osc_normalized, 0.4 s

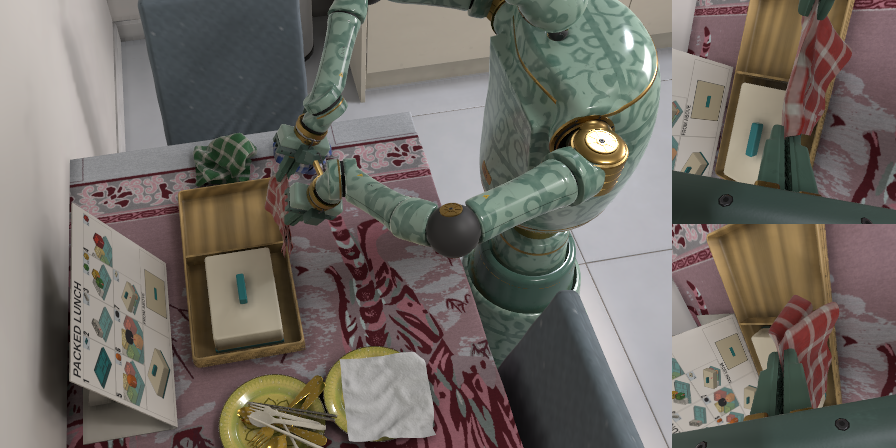R 602 -62 220, 50 9 -86, -87 0 -50, 3. L 602 62 219, 48 -28 -83, -87 0 -50, 2. Base. Camera 697 1174 1629, -10 -61 -79, -98 19 -1

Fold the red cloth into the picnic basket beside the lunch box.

[-0.001, 0.004, 0.001, 0.000, 0.000, 0.000, 0.98, -0.002, 0.003, 0.001, 0.000, 0.000, 0.000, 0.98, 0.014, -0.067, 0.000]
